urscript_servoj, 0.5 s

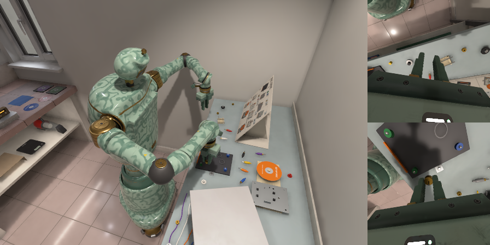R joints 96 24 -90 97 -129 108 -36, 492 -74 83, -1 -1 -100, 96 -27 -1, 18. L joints 114 73 -102 129 127 -107 59, 392 312 133, 1 0 -100, 50 86 1, 21. Torso joints 267. Base. Camera 613 -709 857, -27 73 -63, 95 30 -5
servoj([1.6705, 0.4117, -1.5682, 1.6854, -2.2471, 1.8912, -0.6321]) # right
rq_move(213) # right
servoj([1.9898, 1.2744, -1.7750, 2.2494, 2.2233, -1.8723, 1.0372]) # left
rq_move(205) # left
set_torso([0.267])
set_base([0.000, 0.000, 0.0000])

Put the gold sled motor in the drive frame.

servoj([1.6580, 0.0496, -1.5897, 1.2217, -2.2290, 1.8349, -0.7050]) # right
rq_move(228) # right
servoj([1.9897, 1.2746, -1.7747, 2.2494, 2.2235, -1.8713, 1.0365]) # left
set_base([0.000, 0.000, 0.0001])
